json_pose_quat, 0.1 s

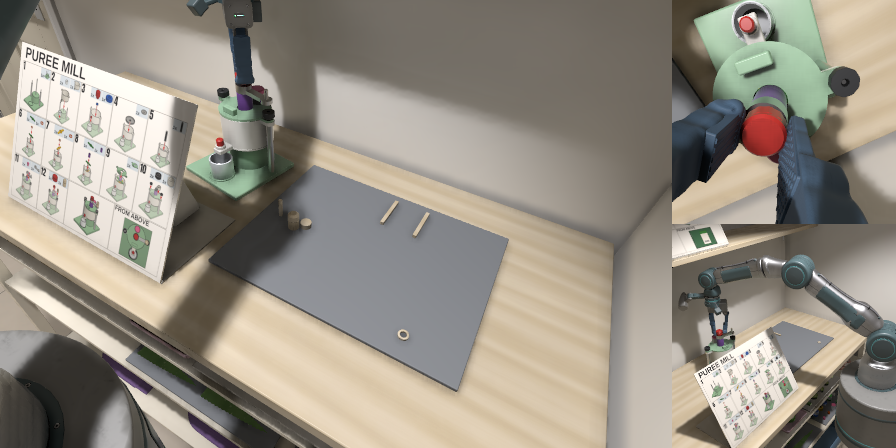R 696 259 213, 1 0 -100, 66 75 0, 28. Base. Camera 113 -322 546, 64 36 -68, 54 -84 6
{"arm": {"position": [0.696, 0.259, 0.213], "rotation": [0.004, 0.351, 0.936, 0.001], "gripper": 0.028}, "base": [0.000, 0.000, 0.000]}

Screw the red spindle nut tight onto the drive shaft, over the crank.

{"arm": {"position": [0.696, 0.258, 0.212], "rotation": [0.004, 0.352, 0.936, 0.001], "gripper": 0.039}, "base": [0.000, 0.000, -0.001]}
